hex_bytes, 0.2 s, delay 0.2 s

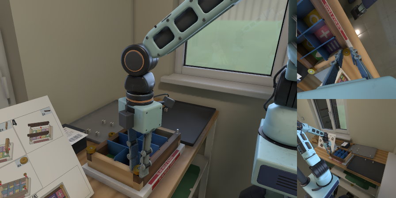R -17 355 454, 0 100 -1, 68 0 -73, 28. Base. Camera 1237, 1 35 94, 100 -2 0

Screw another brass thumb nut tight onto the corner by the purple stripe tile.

7FB8008017FF8087FAB0C800800800
